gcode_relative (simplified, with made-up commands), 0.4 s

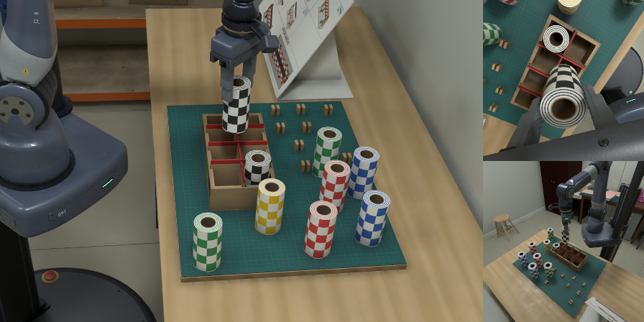R 367 253 1109, 0 1 -100, -1 -100 -1, 50. Base. Camera 1031 -662 1861, -44 63 -63, 79 61 6

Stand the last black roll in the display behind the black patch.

G91 G1 X20.0 Y-39.2 Z-35.4 A0.0 B0.0 C0.0 S46.1
